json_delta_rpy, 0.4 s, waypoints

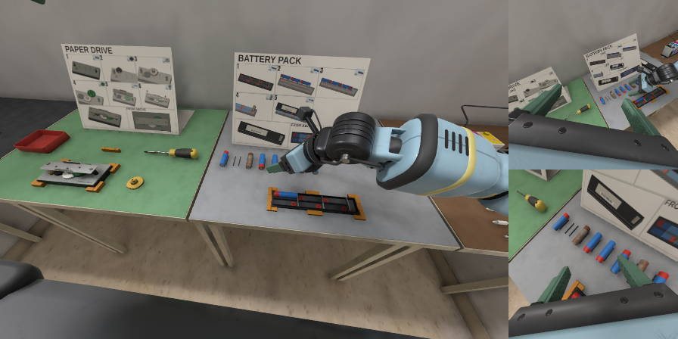R 557 -30 79, 42 49 -76, 76 -65 0, 86. L 396 241 452, 83 -27 -50, -48 -79 -38, 110. Base. Camera 210 9 430, 65 8 -75, 12 -99 0

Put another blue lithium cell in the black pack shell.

{"right": {"position": {"x": 35.0, "y": 7.9, "z": -5.3}, "rotation": {"roll": 1.2, "pitch": -0.9, "yaw": 25.6}}, "left": {"position": {"x": 0.1, "y": 0.2, "z": -0.2}}, "base": {"forward": 0.1, "left": -0.1, "turn_left": 0.0}}
